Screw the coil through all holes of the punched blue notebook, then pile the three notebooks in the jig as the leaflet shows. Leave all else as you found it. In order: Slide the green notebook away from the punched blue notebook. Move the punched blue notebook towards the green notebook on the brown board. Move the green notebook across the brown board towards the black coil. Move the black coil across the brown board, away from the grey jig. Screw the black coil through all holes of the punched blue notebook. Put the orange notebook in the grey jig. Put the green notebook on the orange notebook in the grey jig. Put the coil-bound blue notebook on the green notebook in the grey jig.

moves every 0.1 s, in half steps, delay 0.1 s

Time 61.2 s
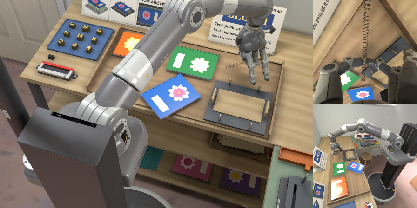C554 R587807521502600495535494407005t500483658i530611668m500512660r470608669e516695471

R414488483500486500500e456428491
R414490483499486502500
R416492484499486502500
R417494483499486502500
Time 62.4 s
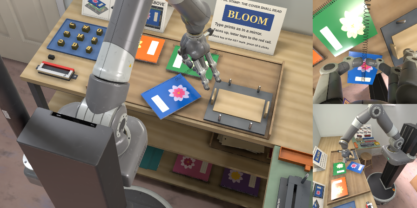C554 R531804510503600496566495425005t500483658i530611668m500512660r470608669e486660463

R416500484500486503500e471476482
R417500483499486502500e468476485
R417498483499484502500e464478487
R414500486500484500500e462480487
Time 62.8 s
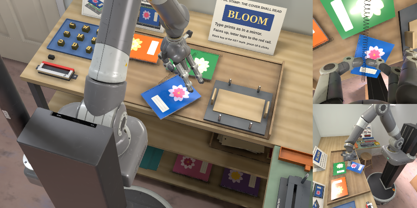C554 R512804506503600497573496432005t500483658i530611668m500512660r470608669e479654460

R414500483500486500500
R417500483499486502500
R417500483499484502500
R416504484499484502500
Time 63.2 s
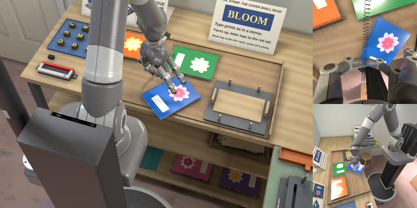C554 R493803502503600497581496441005t500483658i530611668m500512660r470608669e470650457

R414506483499486502500
R416510484500486500500
R417516483502484501500
R417522483502484501500
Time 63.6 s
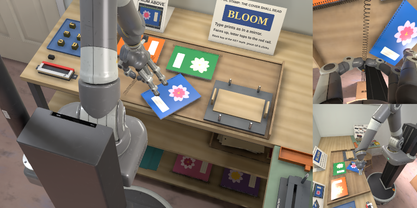C554 R475805499503600497587496451005t500483658i530611668m500512660r470608669e461648456

R418526484500486500500
R420532485500486500500
R424538486500486500500
R433542485500488500500
